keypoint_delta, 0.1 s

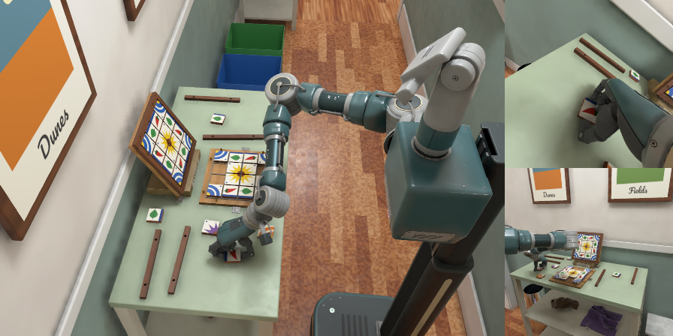R -59 1103 658, 0 99 -15, -100 0 -2, 29, tips 16 16 107, 16 78 108, 6 43 74, -10 41 66, -22 39 60. Base. Camera 1105, 0 74 67, 100 0 0

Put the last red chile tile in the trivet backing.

R500502500492501500507501500t501506500i501496500m500500500r500500500l500500500 B500500500
